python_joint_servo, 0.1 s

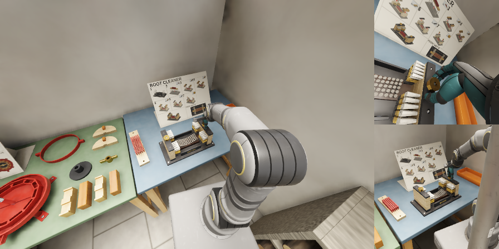R joints 11 -2 -1 125 -6 21 9, 461 -72 138, -2 1 -100, 96 -27 -2, 39, tips 13 13 105, 20 65 106, 5 65 106. Torso joints 507. Base. Camera 16 140 658, 66 -16 -74, -23 -97 0
arm.servo_j([0.185, -0.027, -0.010, 2.182, -0.105, 0.366, 0.163])
arm.gripper.move(0.039)
arm.move_thumb(0.013, 0.013, 0.105)
arm.move_index(0.020, 0.065, 0.106)
arm.move_middle(0.005, 0.065, 0.106)
torso.move(0.507)
base.move(0.000, 0.000, 0.000)

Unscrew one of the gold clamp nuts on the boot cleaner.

arm.servo_j([0.159, 0.002, 0.096, 2.149, -0.687, 0.547, 1.105])
